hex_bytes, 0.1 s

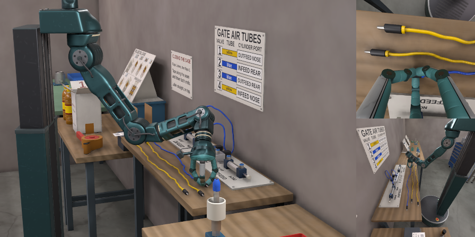R 85 683 1863, 0 100 -1, 9 1 100, 5, tips 0 -6 147, 6 4 148, -16 9 152. Base. Camera 697, 0 23 97, 100 1 0

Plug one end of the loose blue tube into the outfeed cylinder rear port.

800800800800800800C4A8007F580F800800800800800800800800800
